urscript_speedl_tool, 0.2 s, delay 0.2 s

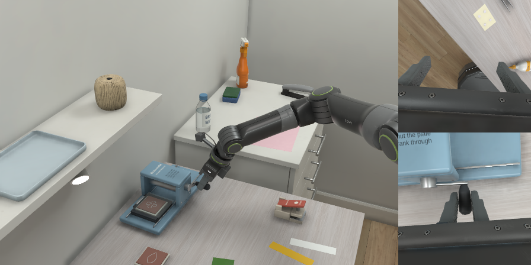R 16 886 1199, -39 90 18, 45 1 89, 21. L 100 820 213, 0 100 0, -36 0 93, 110. Camera 955, 0 50 86, 100 0 0

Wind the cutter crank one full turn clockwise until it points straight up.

speedl(in_tool([-0.033, -0.092, 0.065, -0.01, 0.01, -0.01]), a=5) # right
rq_move(213) # right
speedl(in_tool([0.000, 0.006, -0.001, 0.00, 0.00, 0.00]), a=5) # left
rq_move(0) # left
